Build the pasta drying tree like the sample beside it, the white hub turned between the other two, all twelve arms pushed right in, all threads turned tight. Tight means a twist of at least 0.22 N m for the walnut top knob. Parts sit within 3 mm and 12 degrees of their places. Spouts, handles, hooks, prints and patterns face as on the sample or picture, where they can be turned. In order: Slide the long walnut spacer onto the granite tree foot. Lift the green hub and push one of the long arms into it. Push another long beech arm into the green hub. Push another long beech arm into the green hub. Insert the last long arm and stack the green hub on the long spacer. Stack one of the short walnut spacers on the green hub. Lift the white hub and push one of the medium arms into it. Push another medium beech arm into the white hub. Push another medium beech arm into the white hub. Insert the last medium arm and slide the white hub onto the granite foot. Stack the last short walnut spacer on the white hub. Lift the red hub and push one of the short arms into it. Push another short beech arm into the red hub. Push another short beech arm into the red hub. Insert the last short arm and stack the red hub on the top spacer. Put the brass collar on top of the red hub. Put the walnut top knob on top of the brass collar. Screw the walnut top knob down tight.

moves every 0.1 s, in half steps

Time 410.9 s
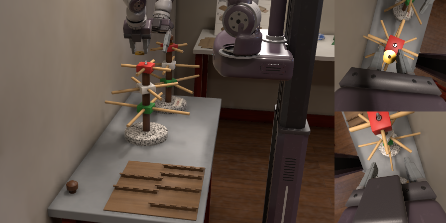C523 R488619676484586452406501533072e528509690 L477611639506587549599499489035e514506595

L536532553503534499500
L520528524502516501500
R502498497 L510516506
hold
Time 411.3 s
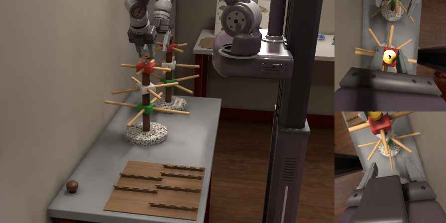C523 R488619676484586451406501533072e528509690 L482617646514586549596500473035e511511600

hold
hold
hold
hold
R502498497 L499498497
